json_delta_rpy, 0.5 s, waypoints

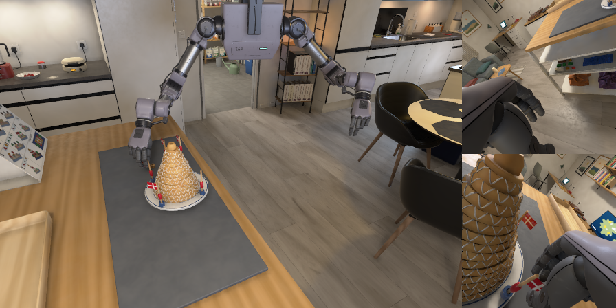R 541 -501 973, 6 -2 -100, 98 -19 7, 22, tips 15 29 124, 22 67 125, 5 65 125, -11 40 65, -27 38 59. L 469 399 1035, 0 0 -100, -91 42 0, 42, tips 15 -19 124, 23 -76 125, 5 -75 125, -11 -40 66, -27 -38 59. Base. Camera 1496 -276 1583, -84 11 -53, 12 99 1

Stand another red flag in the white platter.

{"right": {"position": {"x": -16.7, "y": 3.4, "z": 33.3}, "rotation": {"roll": 0.5, "pitch": 0.0, "yaw": -2.5}, "thumb": {"thumb_x": 0.0, "thumb_y": 0.5, "thumb_z": 0.1}, "index": {"index_x": 0.0, "index_y": -1.5, "index_z": 0.1}, "middle": {"middle_x": 0.0, "middle_y": 0.1, "middle_z": 0.0}, "ring": {"ring_x": -0.2, "ring_y": 0.1, "ring_z": 0.5}, "little": {"little_x": -0.1, "little_y": 0.2, "little_z": 0.3}}, "left": {"thumb": {"thumb_x": 0.1, "thumb_y": 0.1, "thumb_z": 0.0}, "index": {"index_x": 0.4, "index_y": 0.0, "index_z": 0.0}, "middle": {"middle_x": 0.0, "middle_y": 0.8, "middle_z": 0.0}, "ring": {"ring_x": -0.1, "ring_y": 0.0, "ring_z": 0.1}, "little": {"little_x": -0.3, "little_y": 0.2, "little_z": -0.7}}, "base": {"forward": 0.0, "left": -0.1, "turn_left": 0.0}}
